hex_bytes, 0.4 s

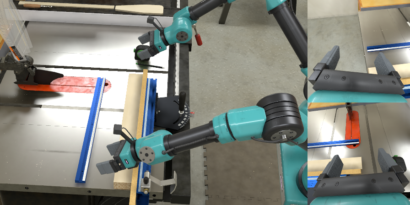R -16 1169 1726, -86 50 5, 1 -8 100, 94. L -116 1147 1063, -87 48 12, 23 19 95, 94. Camera 1350, 2 65 76, 100 -3 0

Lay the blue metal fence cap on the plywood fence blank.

999784C3479165898B000888A59B2483C5E85AF000
